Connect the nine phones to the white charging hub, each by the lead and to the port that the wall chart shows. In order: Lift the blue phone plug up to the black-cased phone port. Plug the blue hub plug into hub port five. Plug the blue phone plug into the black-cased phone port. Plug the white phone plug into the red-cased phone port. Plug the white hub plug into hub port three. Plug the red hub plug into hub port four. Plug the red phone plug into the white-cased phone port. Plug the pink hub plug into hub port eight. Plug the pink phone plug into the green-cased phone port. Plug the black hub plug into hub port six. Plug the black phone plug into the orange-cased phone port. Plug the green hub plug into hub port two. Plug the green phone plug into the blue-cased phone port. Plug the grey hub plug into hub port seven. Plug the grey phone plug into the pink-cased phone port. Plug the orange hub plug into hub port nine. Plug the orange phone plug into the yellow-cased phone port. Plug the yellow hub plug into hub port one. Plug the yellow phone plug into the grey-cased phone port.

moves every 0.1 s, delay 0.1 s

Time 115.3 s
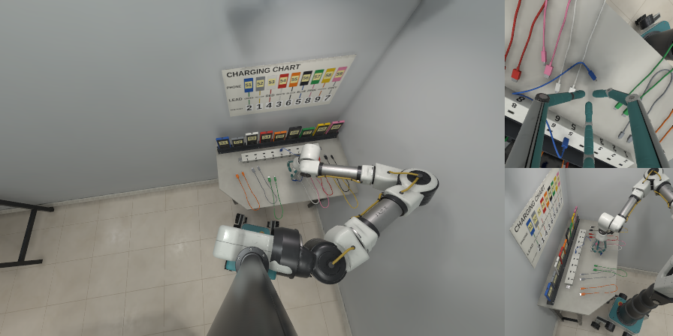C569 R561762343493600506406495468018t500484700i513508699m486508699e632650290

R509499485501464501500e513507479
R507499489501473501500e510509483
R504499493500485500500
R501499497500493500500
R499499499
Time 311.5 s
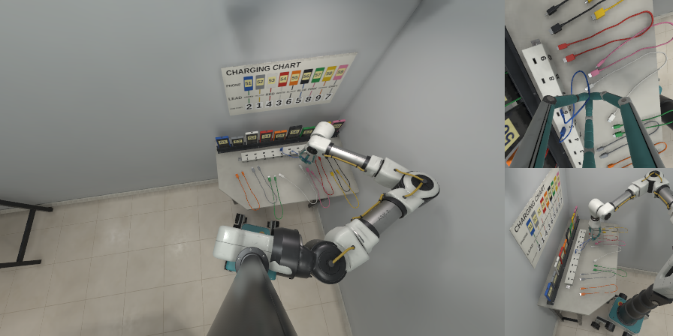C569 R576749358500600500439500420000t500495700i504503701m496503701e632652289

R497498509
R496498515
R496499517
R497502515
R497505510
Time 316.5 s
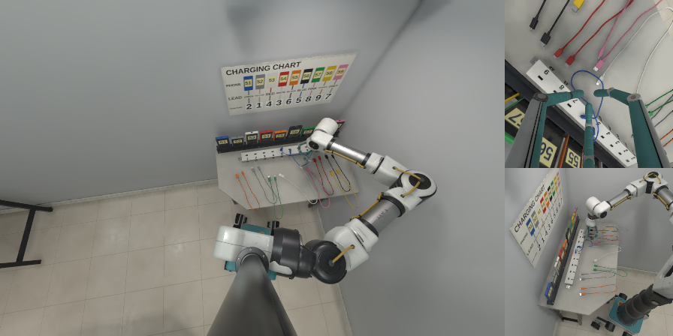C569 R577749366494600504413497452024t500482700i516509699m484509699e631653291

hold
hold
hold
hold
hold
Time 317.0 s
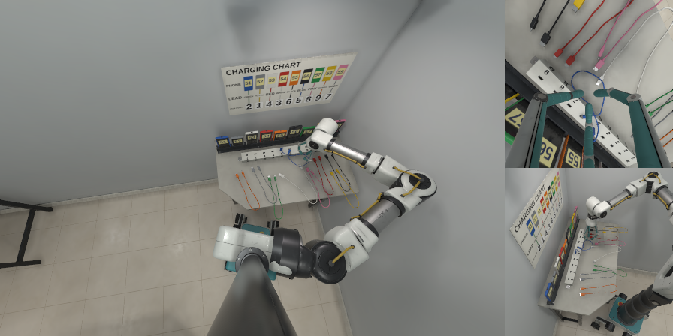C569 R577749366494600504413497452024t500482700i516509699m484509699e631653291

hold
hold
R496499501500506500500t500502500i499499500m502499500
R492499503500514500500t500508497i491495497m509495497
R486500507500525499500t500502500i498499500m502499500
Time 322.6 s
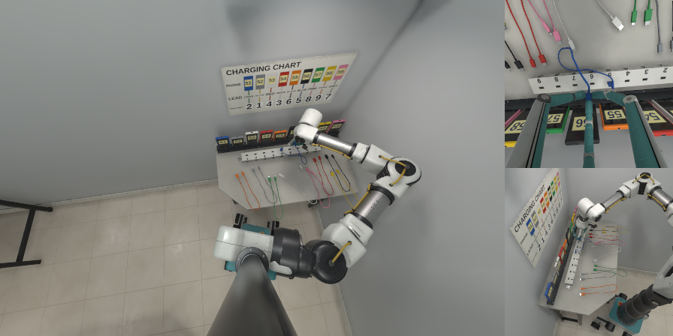C569 R562739382498599516409492541011t500487699i509506700m490506699e623652302

R505478529e489490511
R504482527e489492511
R502486520e490495508
R501492511501500499500
hold
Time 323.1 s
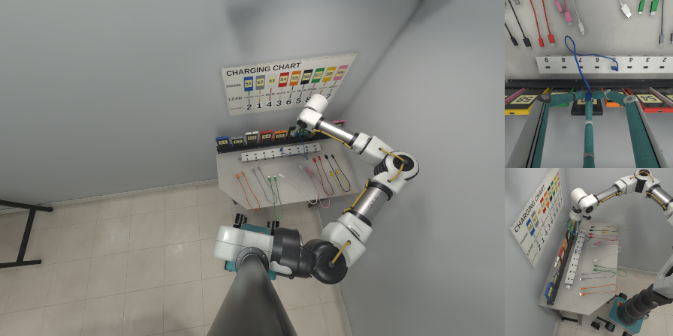C569 R565731393497599517407491536010t500488699i509506699m490506699e619648306

R499497500
hold
hold
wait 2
R498499504i495496498m504497498
R497499509m504497499
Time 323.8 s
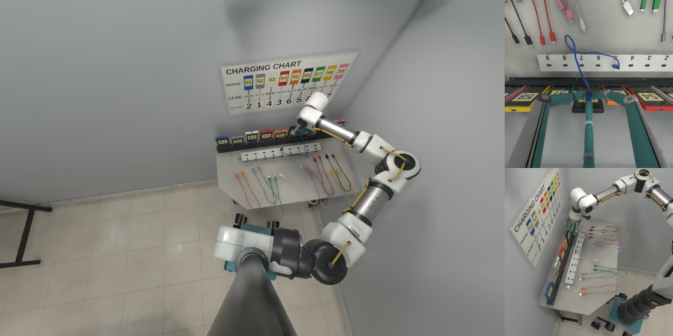C569 R565730393498598517407492535010t500488699i509506699m490506699e618646306

R497499513i496496499
R497499513t500504499m504497499
R498496510501500501500
R498493507503500501500i495496498
R499491504506500501500t500505498
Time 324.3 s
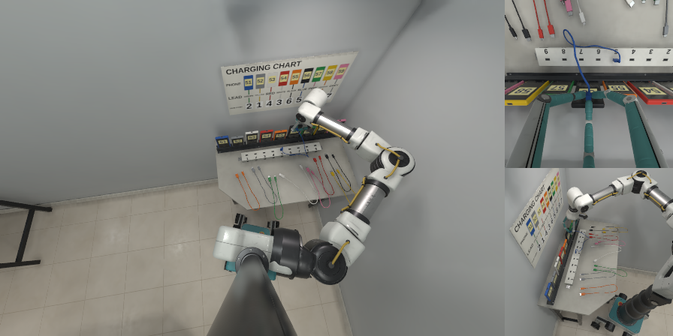C569 R564729398497598518407491535011t500487700i510506700m490505699e616647309

R499491503508500501500
R499493502510500501500
R498493502511500502500
R499495501513500502500
R498495501514500502500
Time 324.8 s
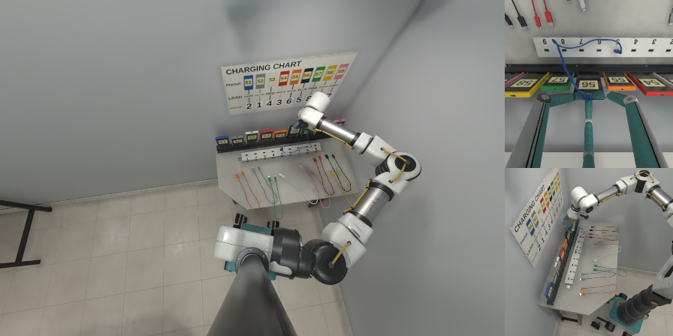C569 R564726401495595530407485534007t500488699i509507700m494503698e620647305

R499497501516500502500
R498497501517500503500
R498499499518500503500e520514476
R498499497518500503500
R499500496513500502500
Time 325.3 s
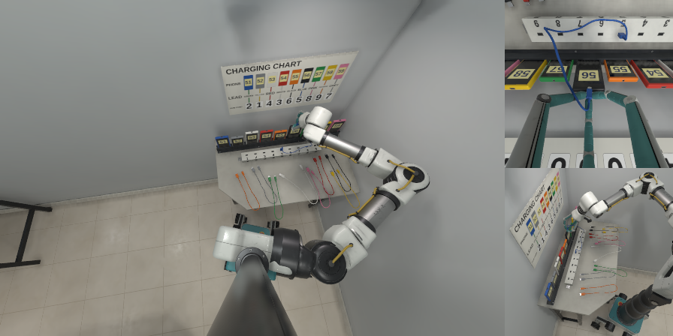C569 R564724403492585552408474529007t500489699i509508700m494503698e627652297

hold
hold
hold
hold
hold
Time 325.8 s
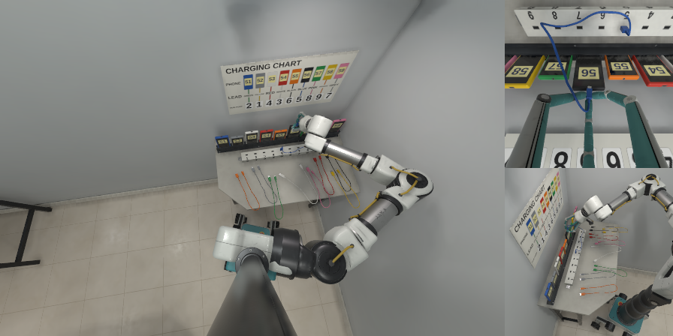C569 R564724403491580559408470526007t500489699i509508700m494503698e630654292

R499498496t500507498i490492496m506497498
R499496493t500510497i488491495m508496496
R499491492i487490494m508496496
R500488494499500500500
R499488498493500499500
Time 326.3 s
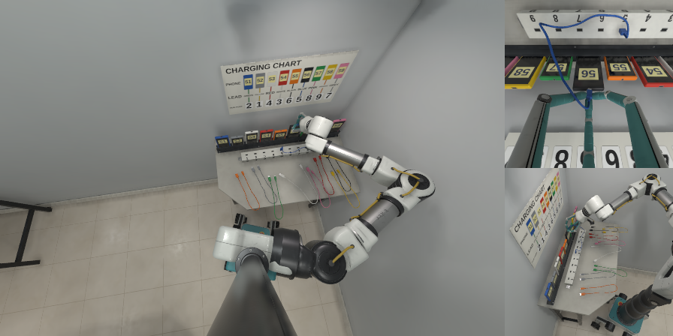C569 R564722401491580559408470526004t500489699i507508699m496502697e631654291

R499491503486500497500
R497493509478500496500
R496495513474500495500
R495495513475500496500t500511496i487489494m508496497
R495497511480500497500t500512496i485488493m510495496
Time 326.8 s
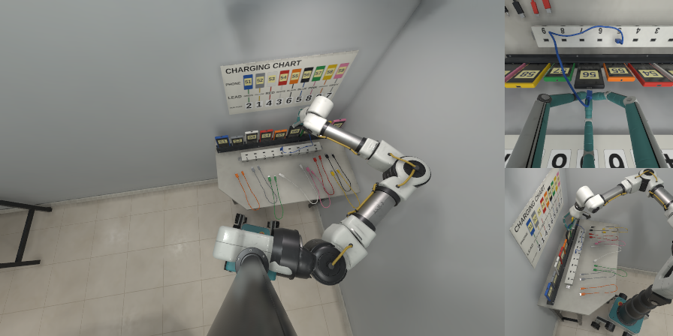C569 R564720403495594534407483533004t500489699i507508699m496502697e620644304

R496497506t500511496i487489494m508496497
R498499502495500499500t500509497i489489495m506497498
hold
hold
hold
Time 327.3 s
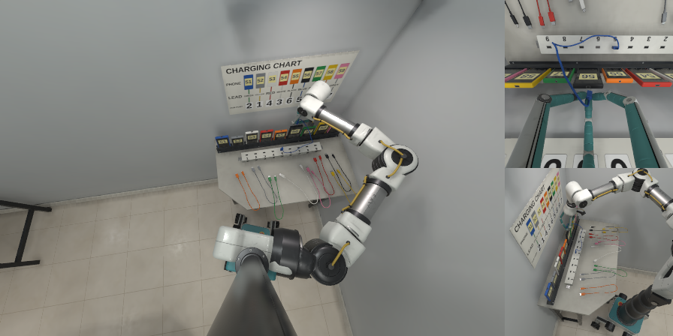C569 R563720404496597524407488535004t500489699i506508699m496501697e615643309

R499499499
R499499499499499500500
R500499499498497502500
R502499499496494504500
R503500500494492506500
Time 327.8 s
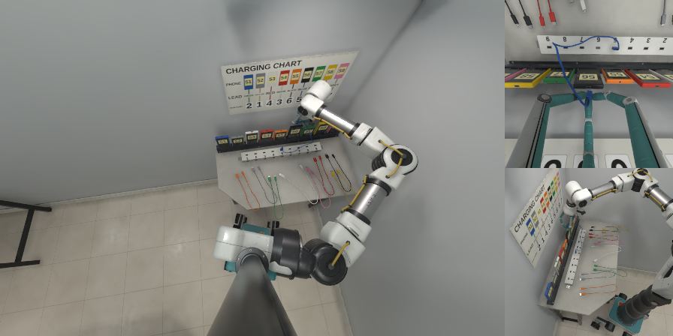C569 R564721404494597521406487532004t500489699i506508699m496501697e615643309

R504500500494492506500e497501503
R502500500494493505500e496502503
R501500500496494504500
R499501499
R499502500
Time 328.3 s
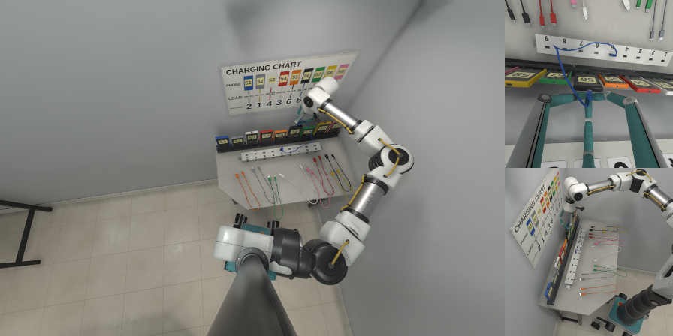C569 R565722404485598513405482524004t500489699i506508699m496501697e613645310

R499501500
R499501500
hold
hold
hold
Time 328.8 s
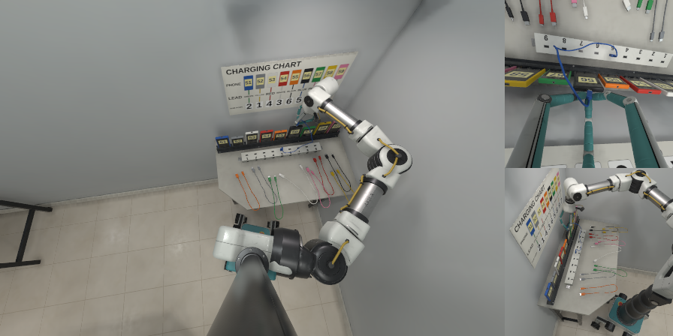C569 R565723404484598513405482524004t500489699i506508699m496501697e613646311

hold
R499499498503500500500
R499499497505500500500
R500500497
R499500499
R498501500
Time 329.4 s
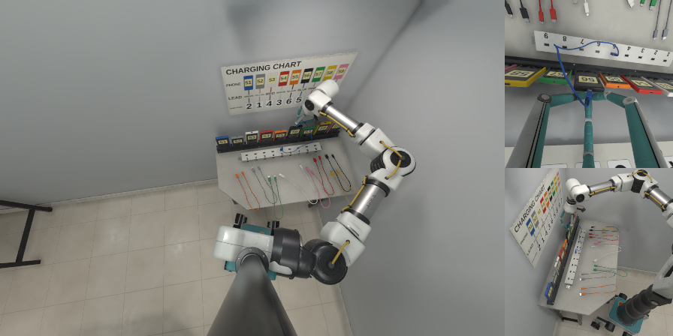C569 R565724404484597517405481523004t500489699i506508699m496501697e615646309

R497501501
R498501500
hold
hold
hold
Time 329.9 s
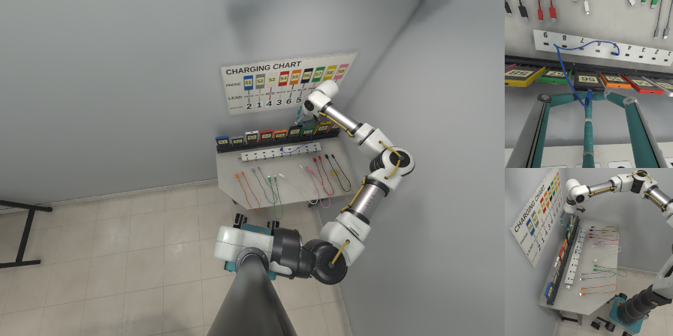C569 R565724405484597517405481523004t500489699i506508699m496501697e615647309

hold
Rt500510497m507497497
R498500499500499500500t500512496i487488494m510496496
R498500499500495498500t500513496i485487493m511494495
R498500498501495497500t500514495i485486492m512494495
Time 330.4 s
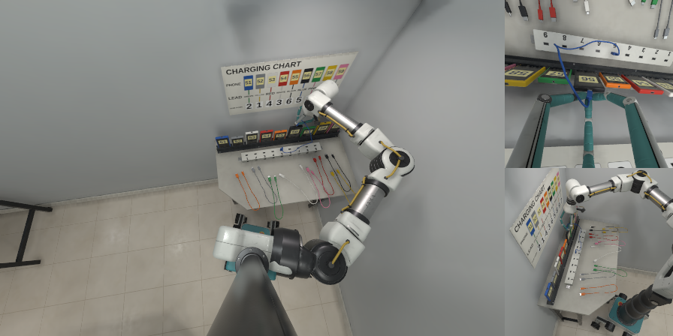C569 R565724405484597517404481522004t500490699i506509699m496501697e615647309

R497499498501503496500
R497499498501507496500
R497499499501501495500
R497499499501495495500t500512496i488487494m510495496
R497499499501500495500t500509497i491489495m507497497e496496503
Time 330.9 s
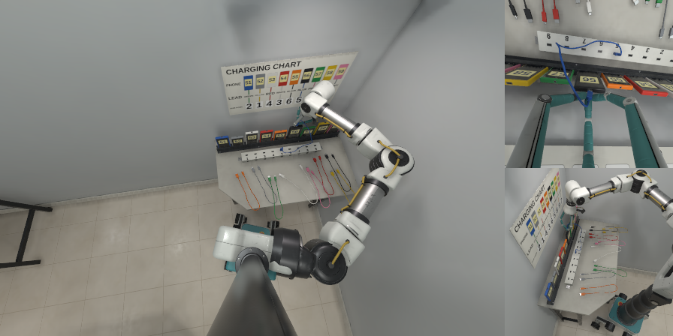C569 R565724404490598518403486522003t500490699i504509698m496501697e614646310

R497499498501506496500
R497499499501504496500
R498499499500498497500t500510497i490488495m508497497
Ri491489495
hold
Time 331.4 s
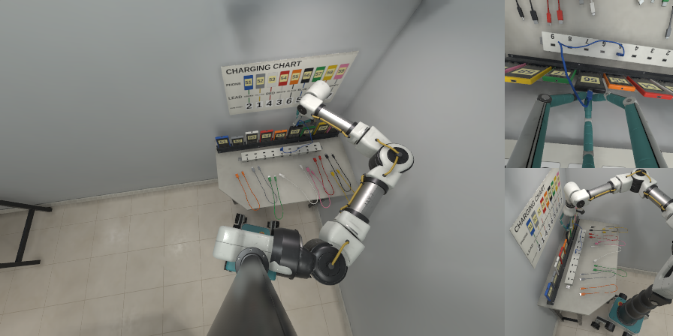C569 R564724404496598519403491522004t500489699i505509698m495501697e613644311

hold
hold
hold
R499500499500496500500
R499500499500493500500
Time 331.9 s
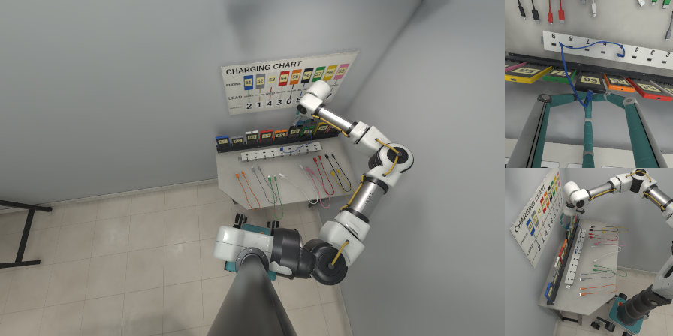C569 R564724404496598519403492521004t500489699i505509698m495501697e613644311

R499500499500490500500
R499500499500490500500t500511496i489488494m509496496
R499500499500490500500t500513496i488487494m511495496
R499500499500491500500t500514495i486486493m513494495
R499500499500496500500m513495495
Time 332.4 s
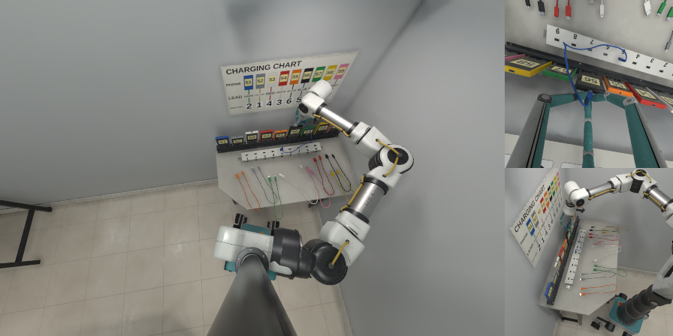C569 R564724404493598518401491508004t500490699i504509698m495501697e613645310

R499500499500502500500i487485493
R499500499500502499500
R498500499500498499500
hold
R499500499500497500500
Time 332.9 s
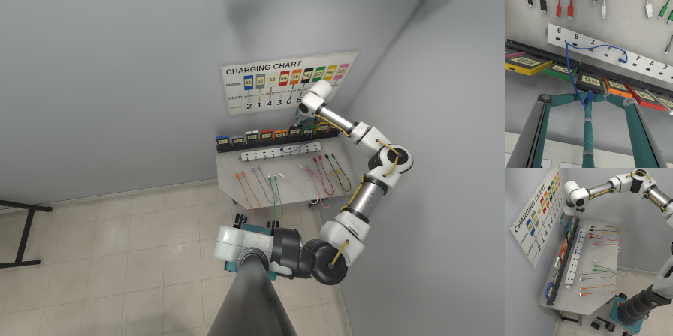C569 R564724404493598517400492505003t500490699i504509698m496501697e613645311

R499500499
hold
hold
R498500499500498498500
R498499499501497497500e498495501
R498499499501501496500
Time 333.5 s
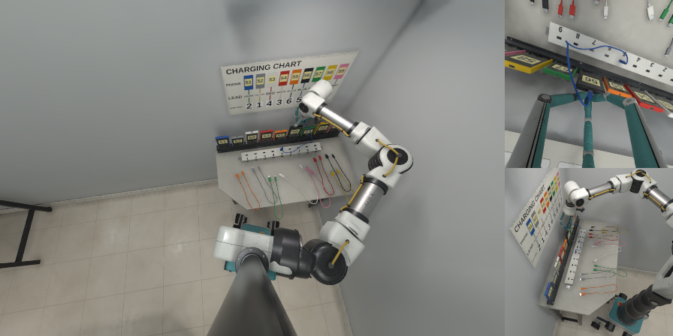C569 R564724404493598517400493502003t500490699i503509698m496501697e613645311

R499499499501505496500
R499499499501502495500t500512496i491485495m510496496
R499499499500497495500t500510497i493486496m508497497
R498500499500498496500t500512496i491485495m510496496
R498500499501503498500t500513495i489484493m512496495
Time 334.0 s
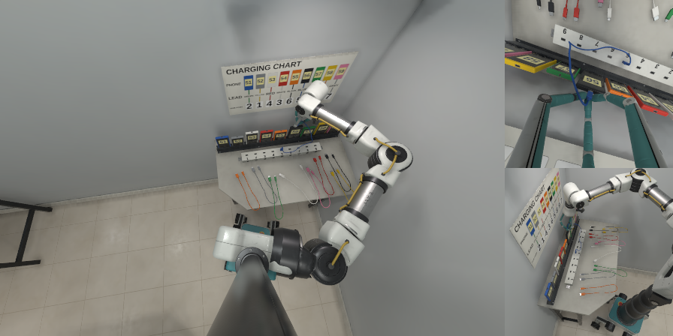C569 R565724404500598518400499502004t500489699i504509698m496501697e611643312

R499501499501502499500t500514495
R500501499500498499500t500513495
Rt500514495i488484493m512495495
R499501499500500500500i488483493
R498501499m513495495
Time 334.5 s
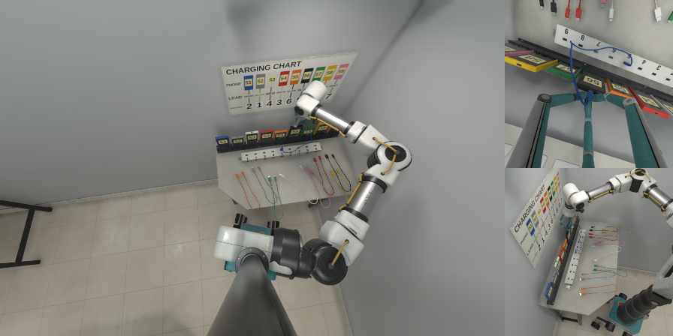C569 R565724404501598519400500502003t500490699i504509698m496501697e611643312

hold
hold
R499501500500498500500
R499501500499496501500
R500501499499500502500
R500501499499505503500
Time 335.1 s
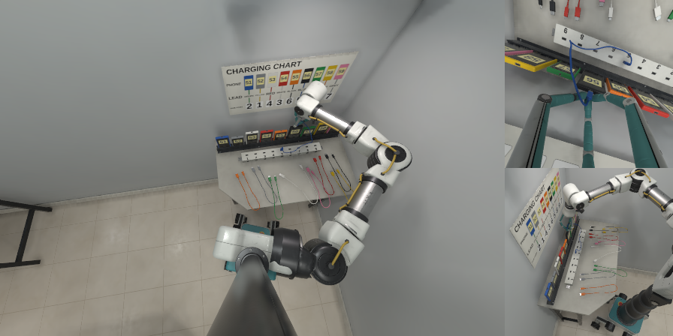C569 R565724404500598519400500502003t500490699i504509698m496501697e612643312

R500501500500502503500
R499501500500496503500
R499501499500498502500
R499502498500503501500
R498502498500502500500
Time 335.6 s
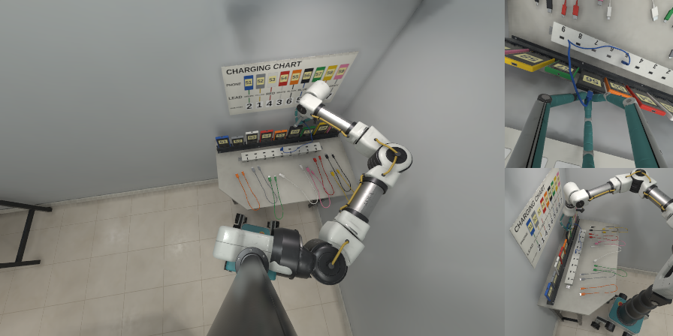C569 R564725404496598518400495501003t500490699i504509698m496501697e613645311

R498502498500496500500
R499502499500496500500i489482493
R499502499500499500500
hold
hold
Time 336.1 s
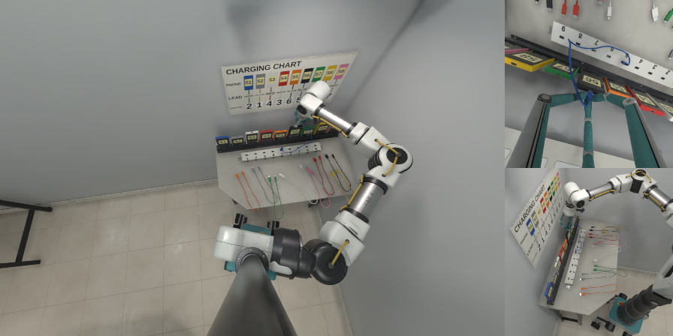C569 R564725404495598518400495501003t500490699i504509698m496500697e613645311

hold
hold
R498503499499498500500
R498503499499497500500
R497503499500501500500
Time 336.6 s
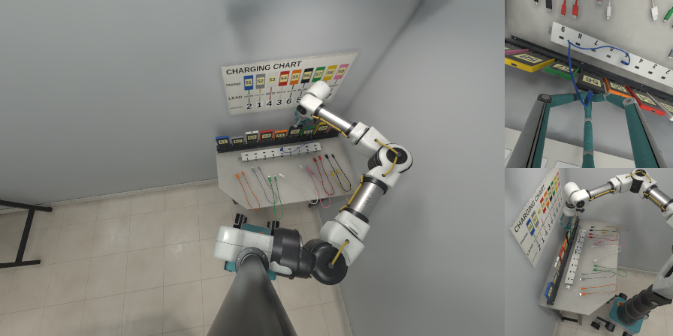C569 R564725404496598518400495501003t500490699i504509698m496500697e613645311

R497503499500505500500e498499502
R497503499500502500500
R497503499500497500500
R497503499500498500500
R498504498500504500500
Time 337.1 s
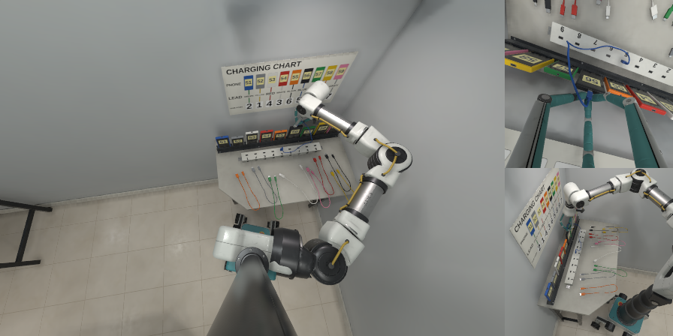C569 R564725405496598519400495501003t500490699i504508698m496500697e613644311

R498504497499502500500
R498504497499497500500
R498504498499496500500
R498504499500499500500
R498504499500502500500
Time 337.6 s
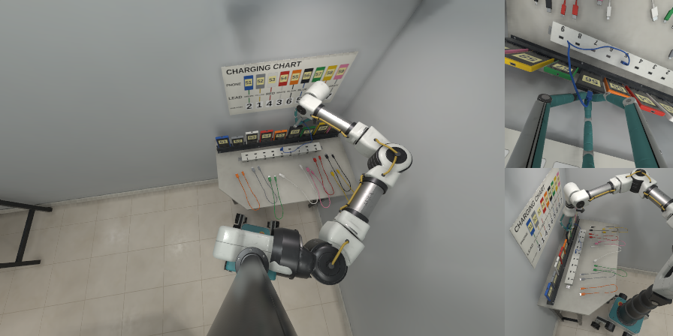C569 R564725404496598518400495500003t500490699i504509698m496500697e613645312

hold
hold
hold
R498504498499498500500
R498504498499497500500i490482494
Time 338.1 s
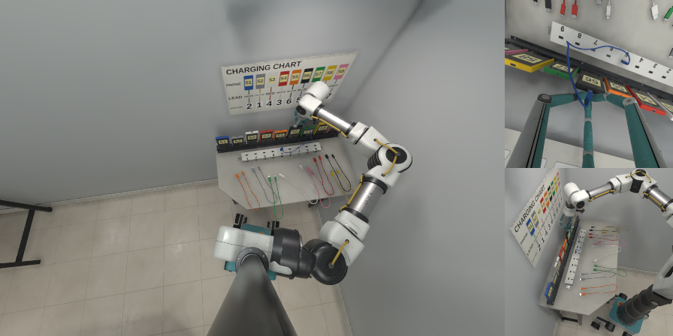C569 R564725405496598519400495502003t500490699i504509698m496500697e613645312

R497504497499500500500
R497505497500504500500
R497505497500502500500
R498505497500497500500
R499505498499499500500
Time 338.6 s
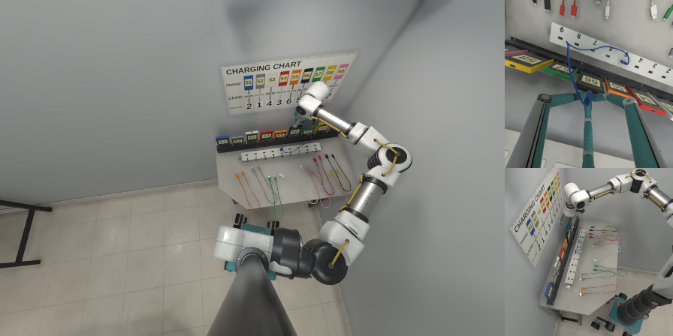C569 R564725404496598519400496503003t500489699i504508698m496500697e613645312

R499505498499503501500
R499505499499501501500
R498505499500497500500
R498505499500497500500i490482493m511496495
R498505499500501500500
